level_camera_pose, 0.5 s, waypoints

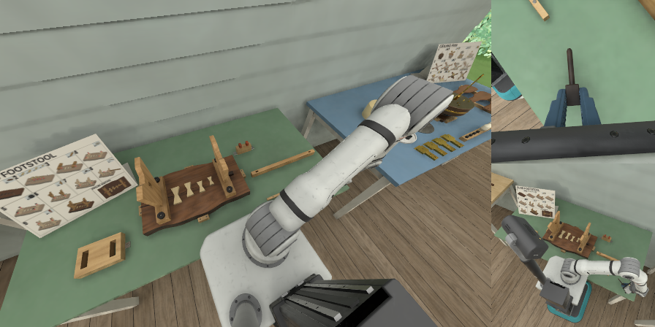R 405 727 418, -41 91 7, 14 -1 99, 17. Base. Camera 777, 0 81 59, 100 0 0
R601682354459591507514499599017 B500500500

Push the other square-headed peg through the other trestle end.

R561664370464591523552499585000
